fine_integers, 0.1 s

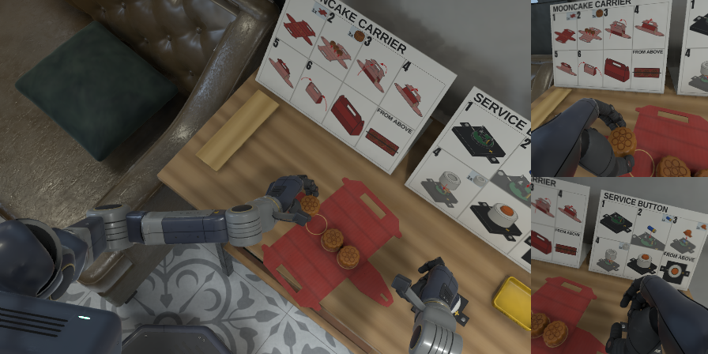R 591 -219 148, 2 42 -91, 100 -5 0, 14, tips 18 26 106, 17 68 107, 6 44 74, -10 40 66, -21 39 59. L 575 47 63, 35 -40 -85, -80 -59 -5, 41, tips 15 -18 124, 24 -74 126, 7 -75 125, -10 -43 56, -22 -41 51. Base. Camera 202 -188 1291, 26 26 -93, 73 -69 1
59057,-21937,14804,-20378,-19299,-4519,1419,1757,2649,10623,1741,6785,10745,610,4352,7419,-983,4032,6627,-2072,3886,5945,57490,4650,6285,25263,-12946,7519,4143,1452,-1785,12429,2428,-7375,12553,662,-7481,12506,-1001,-4262,5601,-2199,-4142,5083,0,0,0

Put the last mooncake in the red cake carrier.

59066,-21951,14794,-20377,-19300,-4521,1378,1761,2640,10625,1739,6797,10751,609,4354,7450,-975,4059,6581,-2035,3884,5952,57286,2757,4627,25176,-12955,7468,2697,1517,-2967,12242,2361,-6767,12466,643,-6830,12342,-1012,-4281,5585,-2168,-4141,5074,-2,2,3
